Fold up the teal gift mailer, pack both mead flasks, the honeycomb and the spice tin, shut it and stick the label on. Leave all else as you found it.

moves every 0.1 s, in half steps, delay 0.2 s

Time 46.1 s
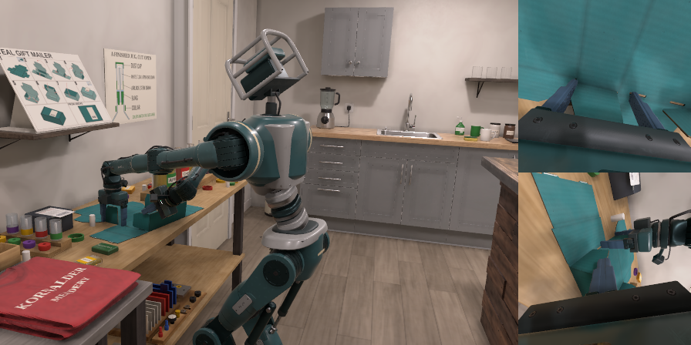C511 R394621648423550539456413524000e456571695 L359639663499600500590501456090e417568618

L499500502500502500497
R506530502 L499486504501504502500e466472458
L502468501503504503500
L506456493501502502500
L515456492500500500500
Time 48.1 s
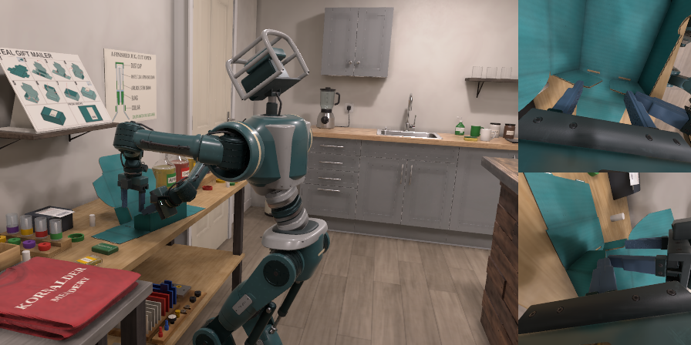C511 R394622648423550539456413523000e456571695 L381621653496600503589505455059e401545583

R523472537 L500538500
R539468571498502493500 L499536502
R545478601491502479500e538460610
R544486622481500462500e562452631
R541490631476500452500 L497538497
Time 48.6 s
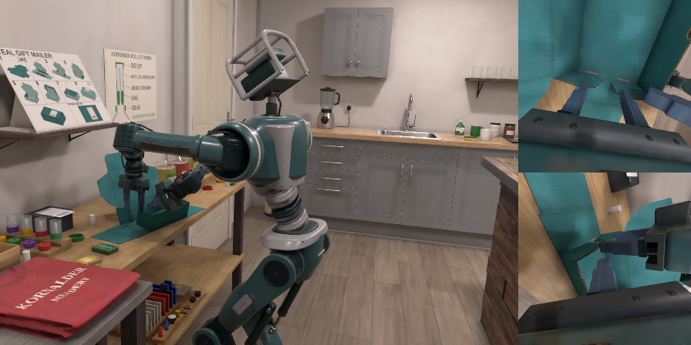C511 R402615658426555538451416525000e461565711 L382622654497600503589504455056e401545584

R540494635475502448500 L497538497493502494511
R538496635475502448500
R536496634474500449517 L495540495
R535500638475502454500 L496544493496500493500
R534506642478506459500
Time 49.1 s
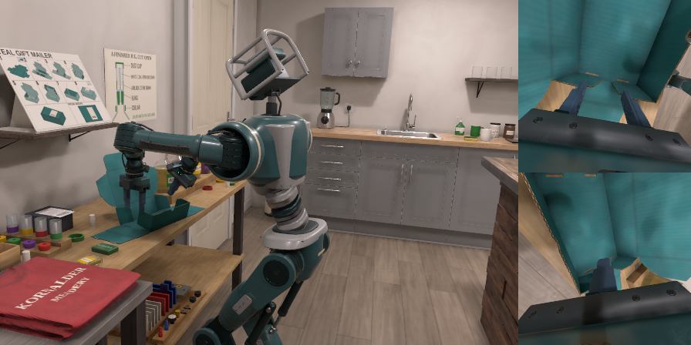C511 R414612693457588522422452540000e485555740 L382621654497600502589504454065e401545585

R534512642481508462500
R534518642482508466500e542496520
R529534628485508471500e528502512
R524556608488508476500e512516503
R513584566494504484500e495530496
